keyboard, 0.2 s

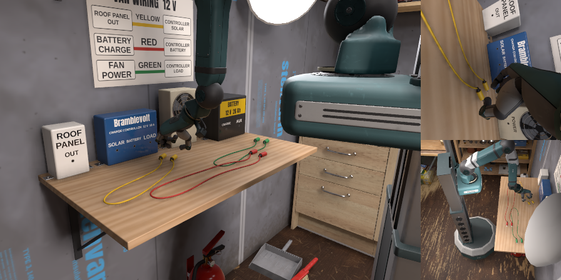R -108 278 886, 4 88 47, -98 -5 17, 16, tips 17 24 106, 17 67 108, 6 44 74. Base. Camera 322, 0 27 96, 100 -1 0

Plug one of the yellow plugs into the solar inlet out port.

> a1 f3 w3 x3 thumb 0 2 0
